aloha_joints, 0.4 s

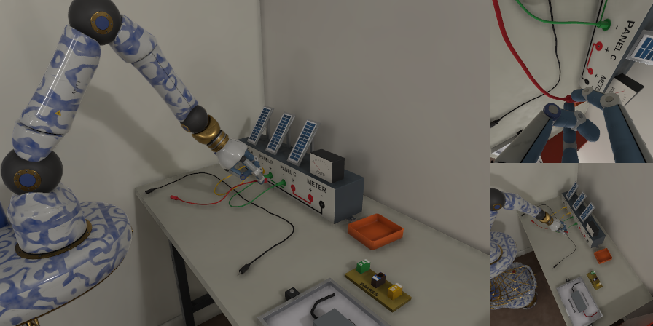R joints 13 28 18 122 -102 27 124, 585 -58 135, 57 -30 -77, 67 -37 64, 18, tips 0 27 99, 11 3 142, -11 2 143. Torso joints 539. Base. Camera 101 -825 579, 46 80 -40, 85 -52 -7
[0.226, 0.482, 0.318, 2.130, -1.783, 0.469, 2.157, 0.12, 0.000, 0.027, 0.099, 0.011, 0.003, 0.142, -0.011, 0.002, 0.143, 0.539, 0.000, 0.000, 0.000]

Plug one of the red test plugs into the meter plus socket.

[0.587, 0.705, 0.443, 1.884, -2.403, 0.129, 2.089, 0.02, 0.000, 0.027, 0.099, -0.003, 0.000, 0.135, 0.002, 0.000, 0.135, 0.539, 0.000, 0.000, 0.000]
